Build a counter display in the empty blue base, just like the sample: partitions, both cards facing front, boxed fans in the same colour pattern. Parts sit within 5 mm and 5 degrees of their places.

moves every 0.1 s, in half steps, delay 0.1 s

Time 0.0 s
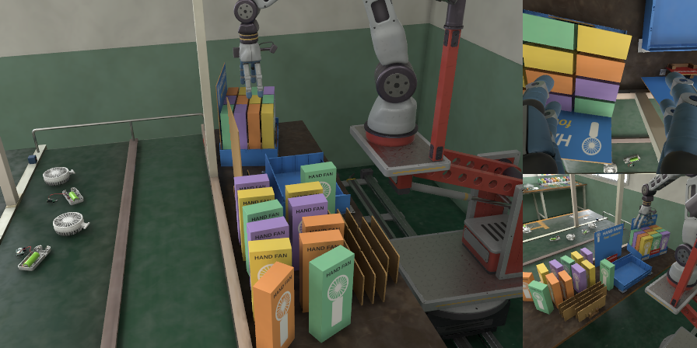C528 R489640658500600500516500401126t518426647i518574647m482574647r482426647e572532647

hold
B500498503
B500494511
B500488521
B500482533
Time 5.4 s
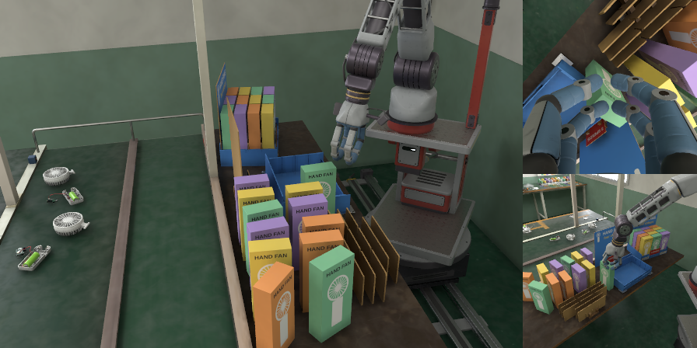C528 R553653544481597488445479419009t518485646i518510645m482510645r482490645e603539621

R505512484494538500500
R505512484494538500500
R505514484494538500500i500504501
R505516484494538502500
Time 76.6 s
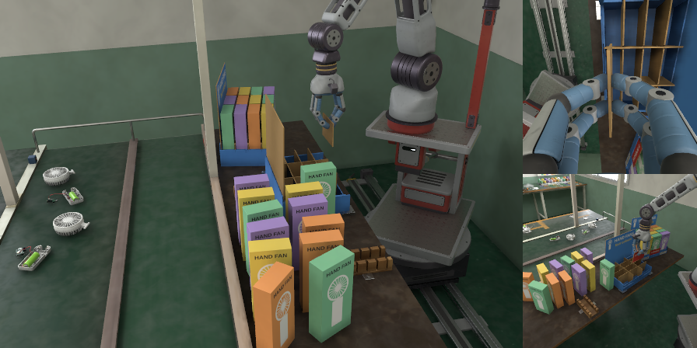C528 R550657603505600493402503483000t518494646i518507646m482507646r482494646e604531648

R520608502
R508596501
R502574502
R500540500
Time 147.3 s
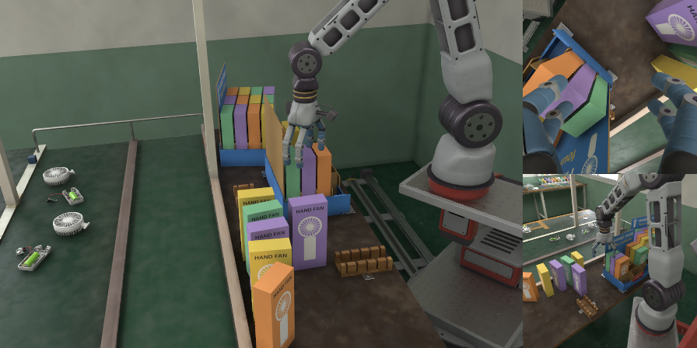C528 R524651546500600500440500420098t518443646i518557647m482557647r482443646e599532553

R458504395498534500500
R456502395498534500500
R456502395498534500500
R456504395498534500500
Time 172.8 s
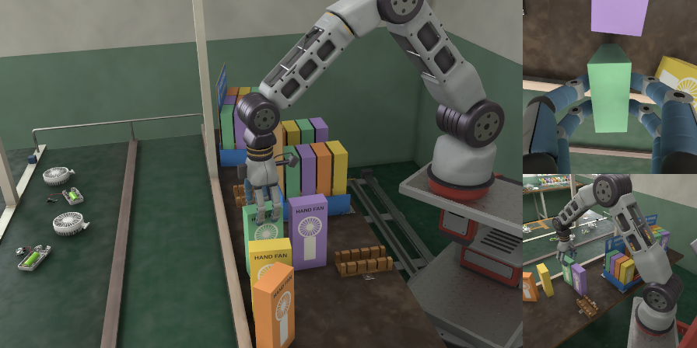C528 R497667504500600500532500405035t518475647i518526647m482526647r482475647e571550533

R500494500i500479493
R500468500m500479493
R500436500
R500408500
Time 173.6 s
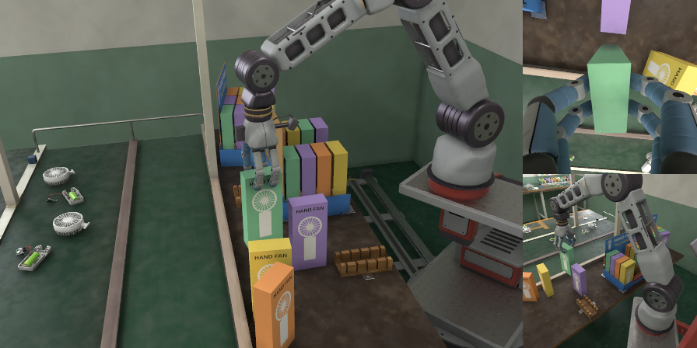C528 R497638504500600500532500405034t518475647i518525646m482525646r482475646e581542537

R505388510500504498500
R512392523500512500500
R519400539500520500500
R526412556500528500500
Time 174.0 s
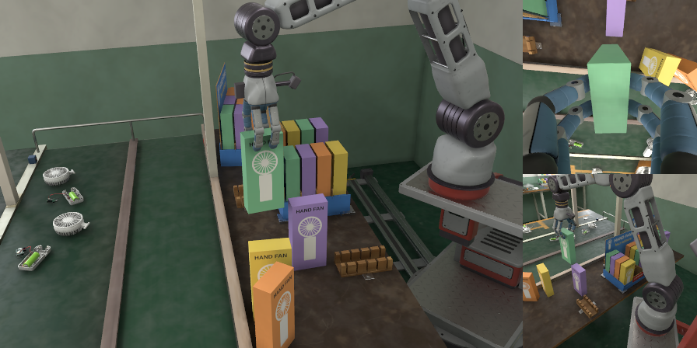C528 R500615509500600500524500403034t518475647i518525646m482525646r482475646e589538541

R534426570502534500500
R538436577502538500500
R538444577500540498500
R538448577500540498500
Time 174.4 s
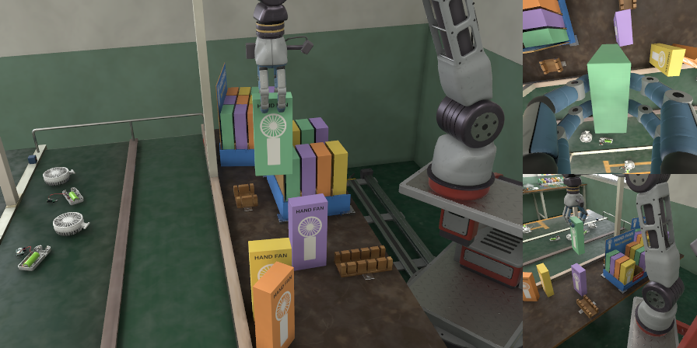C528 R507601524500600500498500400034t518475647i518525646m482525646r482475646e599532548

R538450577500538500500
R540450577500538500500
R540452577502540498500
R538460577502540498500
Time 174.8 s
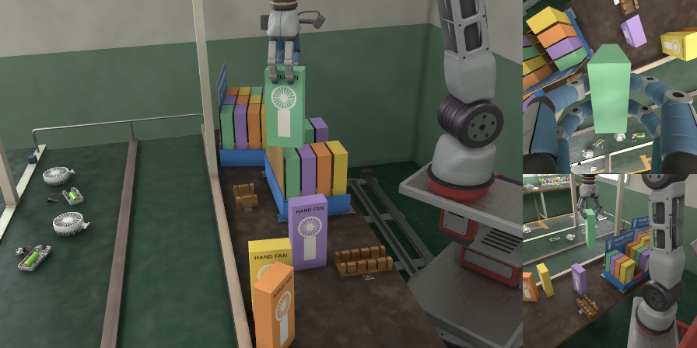C528 R515590540500600500470500405034t518475647i518525646m482525646r482475646e610529554

R538470577500538500500
R538482577500538500500
R540494577502538500500
R538508577502540498500
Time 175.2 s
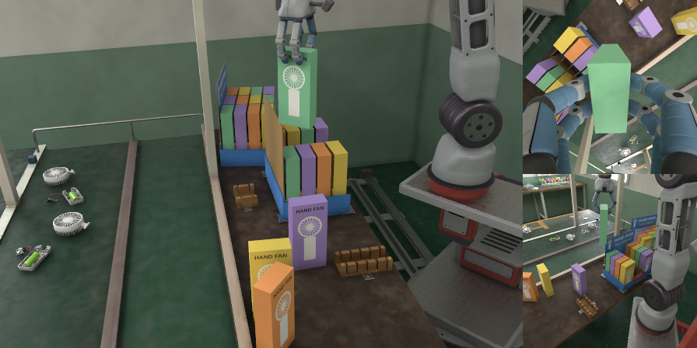C528 R523586557500600500444500417034t518475647i518525646m482525646r482475646e619527557

R540518577500540500500
R538530577500538500500
R540536577502538500500
R538542575502540498500
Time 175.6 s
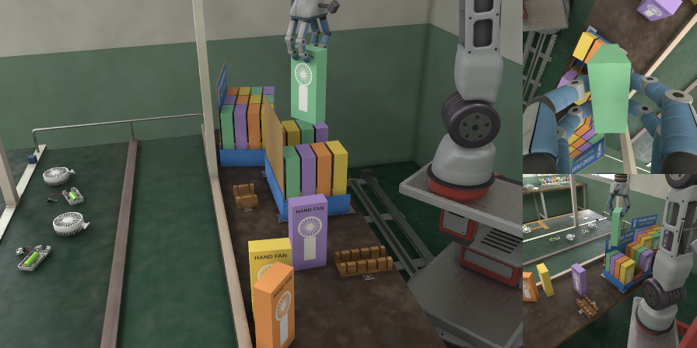C528 R531592573500600499423499436034t518475647i518525646m482525646r482475646e625527558

R540542577502540500500
R538542577502538500500
R540542577500538500500
R538546577500538500500
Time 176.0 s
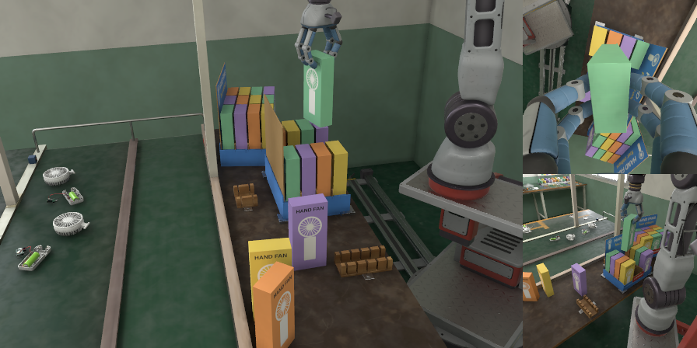C528 R539601590500600499408500460034t518475647i518525646m482525646r482475646e629527559

R538546573502538500500
R531548560502532498500
R524546544502522498500
R512530523502512500500
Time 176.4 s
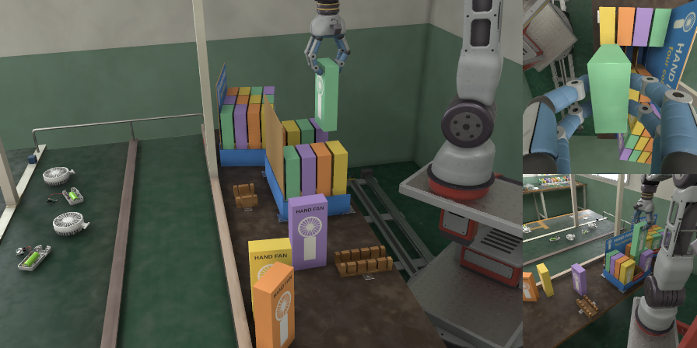C528 R546611603501600499402501482034t518475647i518525646m482525646r482475646e628527560

hold
R500498500
hold
hold
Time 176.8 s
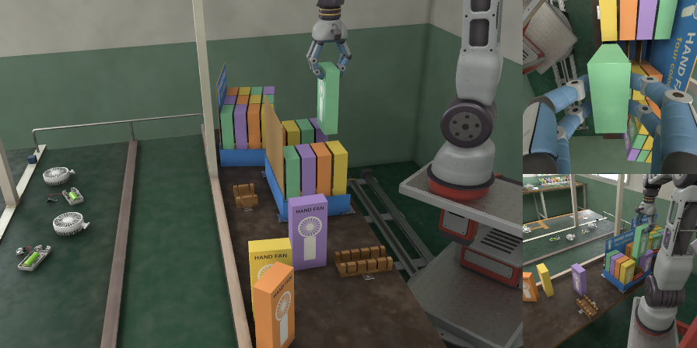C528 R546613604500600500401500484034t518475647i518525646m482525646r482475646e628527560

hold
R502522500
R504548500
R502574500
R500588500
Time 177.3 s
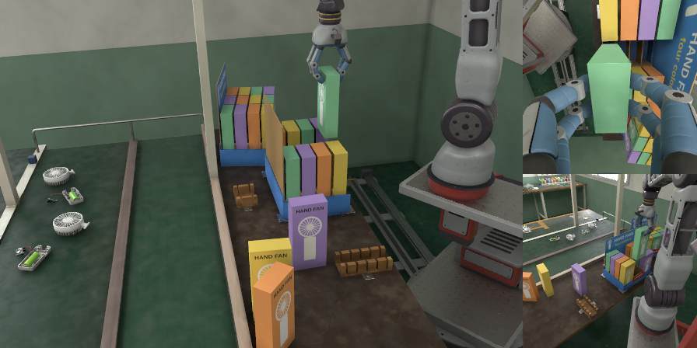C528 R547619604500600500401500484034t518475647i518525646m482525646r482475646e626527561

R500596500
R502592500
R502574500
R500552500
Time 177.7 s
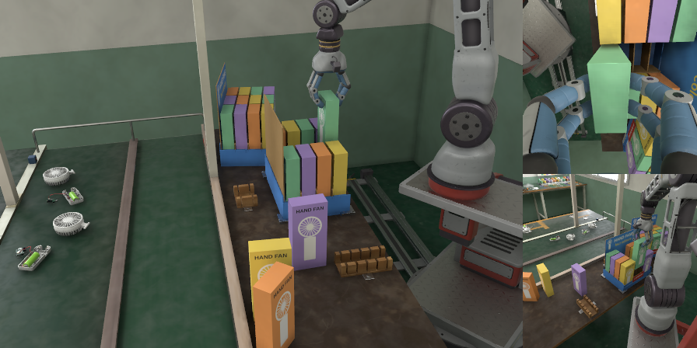C528 R547639604501600500401501484034t518475647i518525646m482525646r482475646e618528565

R500534500
R500528498
hold
R500504500
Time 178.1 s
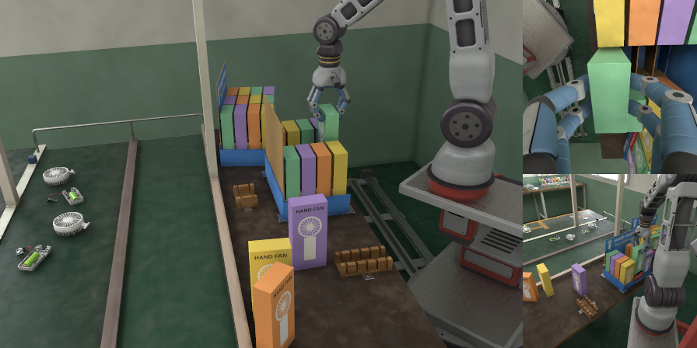C528 R547646604500600500401500484034t518475647i518525646m482525646r482475646e615528567

hold
hold
R498508500
R494516498
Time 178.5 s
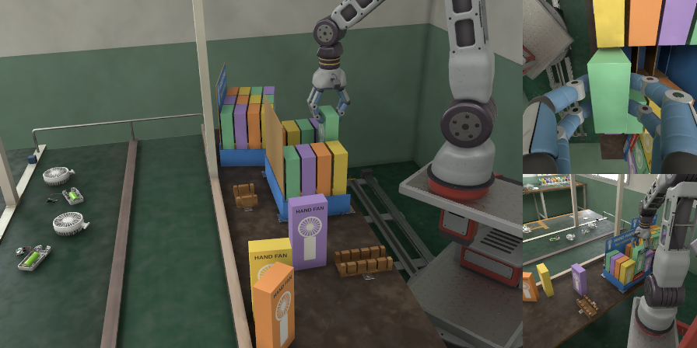C528 R547646604500600500401500484034t518475647i518525646m482525646r482475646e615529567

R496526498
R498536500
R500552500
R500564500
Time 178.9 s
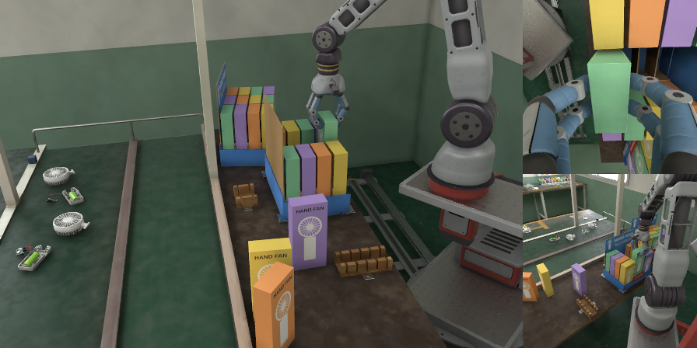C528 R546653604500600500401500484034t518475647i518525646m482525646r482475646e610530570

R502562500
R502548500
R502526500
hold
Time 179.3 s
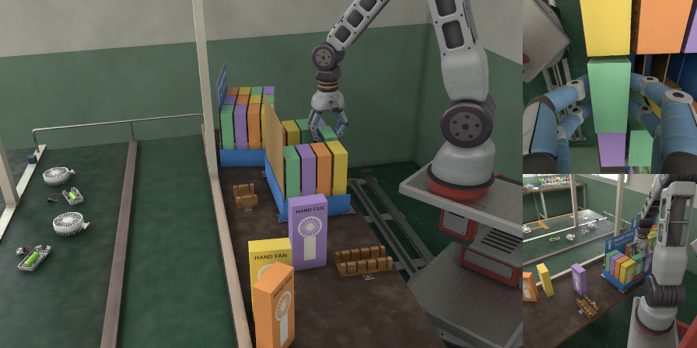C528 R546665603500600500401500484034t518475647i518525646m482525646r482475646e603532573

hold
hold
R500502500t500507498i500490497m500490497r500510497
R500504500t500500499i500499500m500499500r500501500
R500504500t500499500i500501500m500501500r500499500
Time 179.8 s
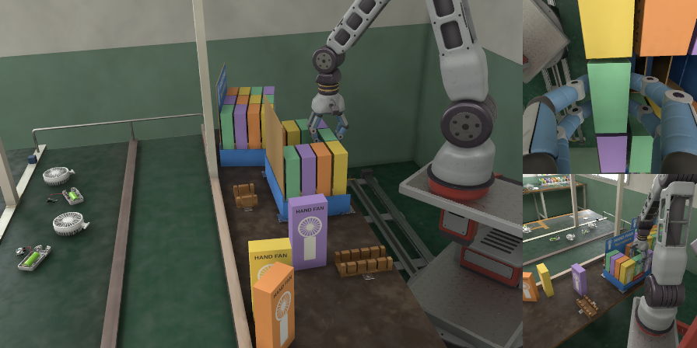C528 R546666604500600500401500484036t518475647i518526646m482526647r482475646e603532574

hold
Rt500499500i500501500m500501500r500499500
hold
Rt500495500i500504500m500504500r500495500
R500494500t500492500i500508500m500508500r500492500
R500468500
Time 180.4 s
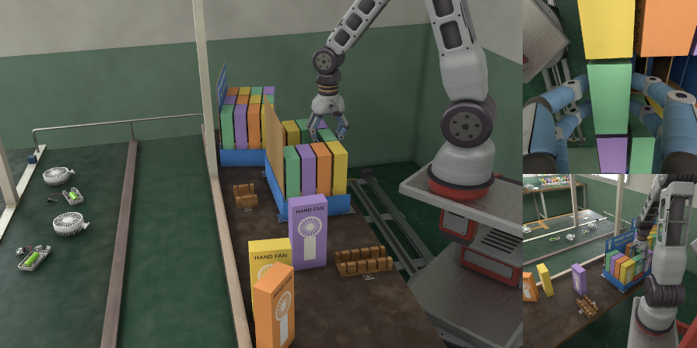C528 R546666603500600500401500484047t518469647i518531647m482531647r482469647e603532573

R498440496i500504500m500504500
R492426473500504500500
R486434445498506500500
R477460418498510500500
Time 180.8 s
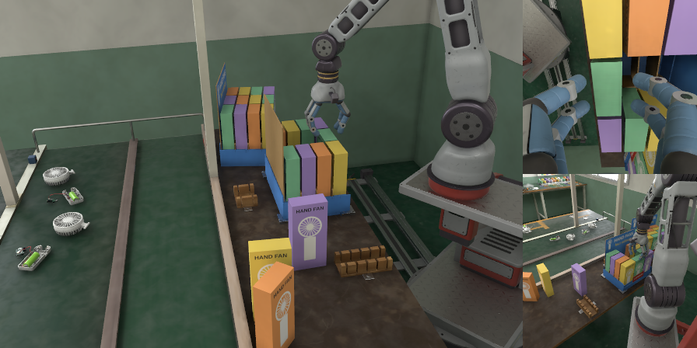C528 R545652598500600500401500486054t518465647i518535647m482535647r482465647e612529567

R472488400500514500500
R471502390500514500500
R471502390498514500500
R469502390498514500500
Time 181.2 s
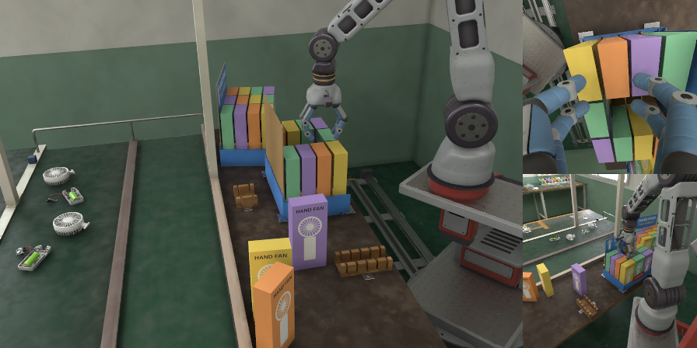C528 R539651576500600500400500496054t518465647i518535647m482535647r482465647e613529561

R469504390498514500500
R469504390498514500500
R469502390498514500500
R467502390498514500500
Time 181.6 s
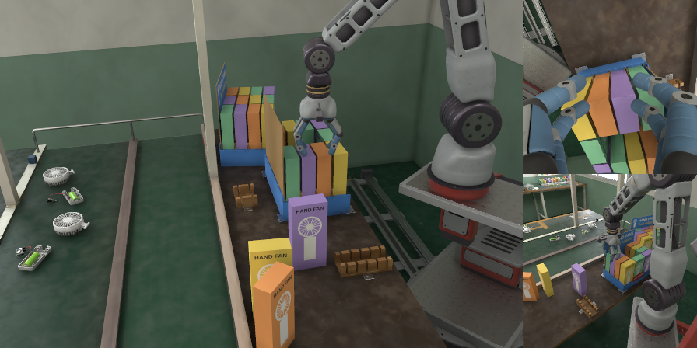C528 R533651553500600501400500506054t518465647i518535647m482535647r482465647e608530556

R469504390498514500500
R467504390498514500500
R467502390498514500500
R467502390498514500500
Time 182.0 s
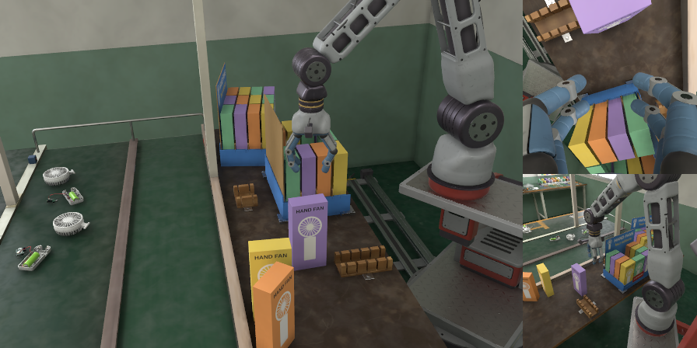C528 R527652529501600501401501516054t518465647i518535647m482535647r482465647e601532549

R469502390498514502500
R469504390498514500500
R469502390498514500500
R467502390498514500500
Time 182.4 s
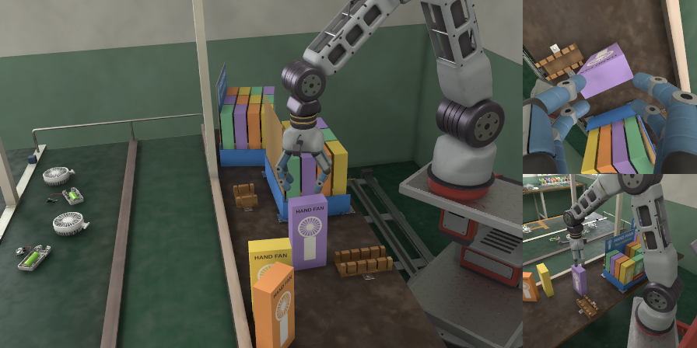C528 R520652506501600500403500526054t518465647i518535647m482535647r482465647e593536539

R469502390500514500500
R469504388500514500500
R469502388498514502500
R469502390498514502500
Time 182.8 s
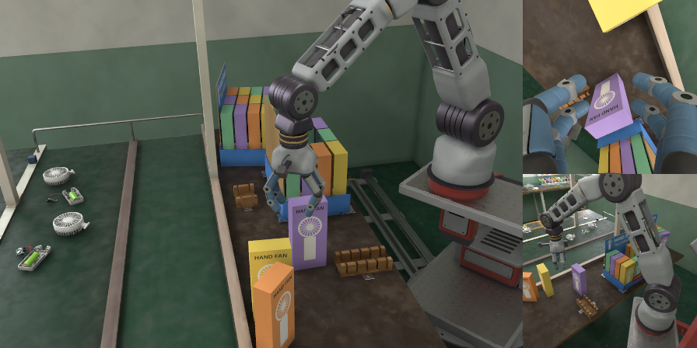C528 R514652483500600501407500536054t518465647i518535647m482535647r482465647e585543527

R469502390498514500500
R469504390498514500500
R469502390498514500500
R469502388500514500500
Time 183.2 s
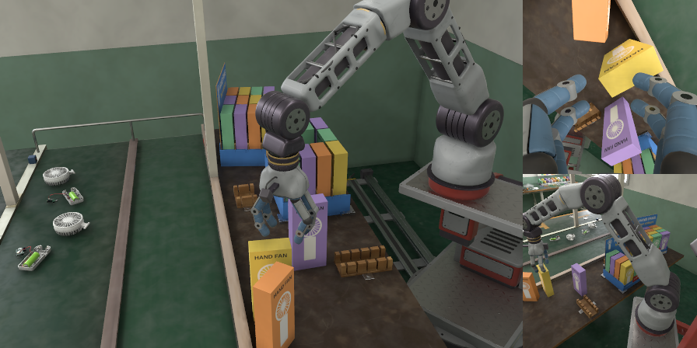C528 R508653460500600500411500545054t518465647i518535647m482535647r482465647e577553514

R471506392500514500500
R477518414498512500500
R483526441498508500500
R490520471
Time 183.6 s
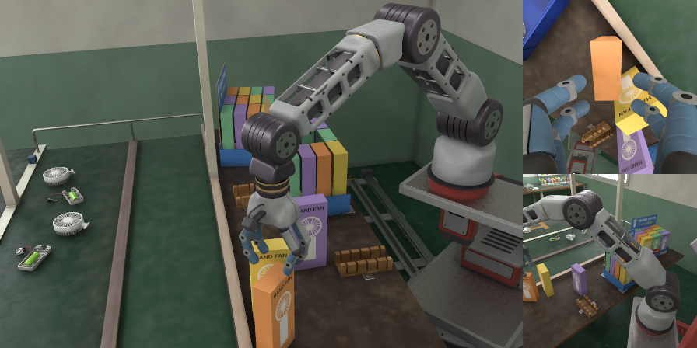C528 R504656441501600500415501553054t518465647i518535647m482535647r482465647e571566502

R497510490
R500500500
hold
hold
hold
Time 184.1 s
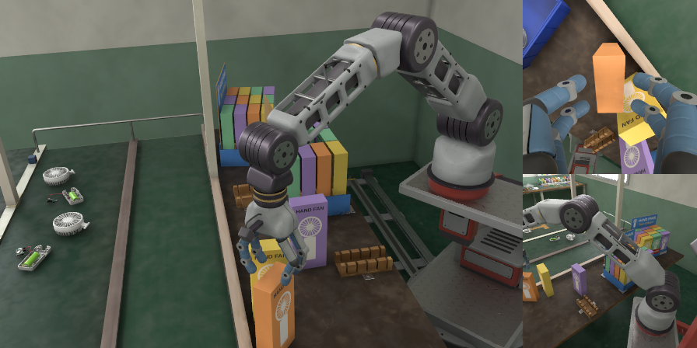C528 R503657440501600500415501553054t518465647i518535647m482535647r482465647e571567501

hold
R498498500
hold
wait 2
R500530500500502502500t500503500i500496500m500496500r500504500
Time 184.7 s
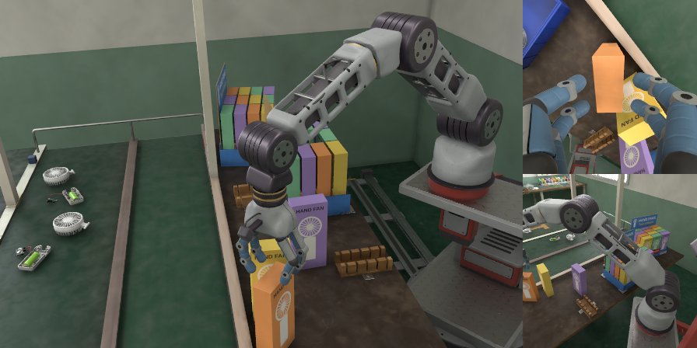C528 R503657440501600500415501553054t518465647i518535647m482535647r482465647e571567502

R502556500t500505500i500495500m500495500r500505500
R502552500i500495500m500495500r500505500
R500528500t500505500i500495500m500495500r500505500
R500512500t500505500i500495500m500495500r500505500
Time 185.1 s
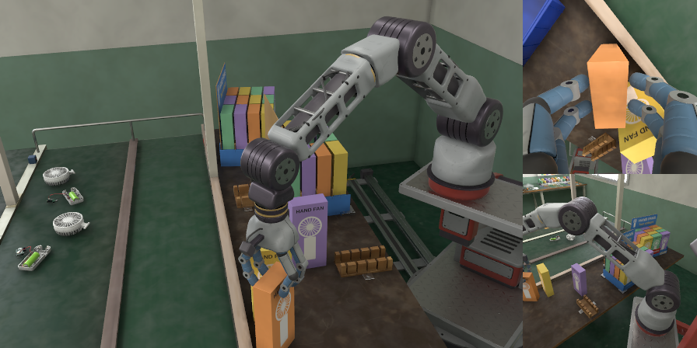C528 R503666440500600500416500554043t518470647i518530647m482530647r482470647e569570500

Rt500505500i500495500m500494500r500505500
Rt500505500i500495500m500494500r500505500
R500500500t500502499i500496499m500496499r500503499
Rt500507498i500489497m500489497r500511497
Rt500513496i500482494m500482494r500519494
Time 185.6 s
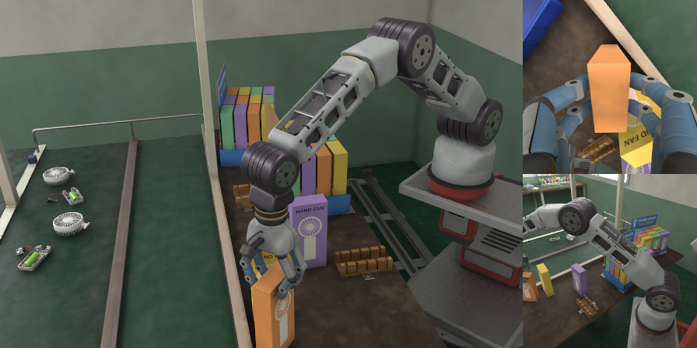C528 R503667440500600500416500554035t518474646i518525647m482525647r482474647e569570500

Rt500515495i500480493m500480493r500521493
R500494500m500480493
R500466500t500513496
R500434500
R500404500
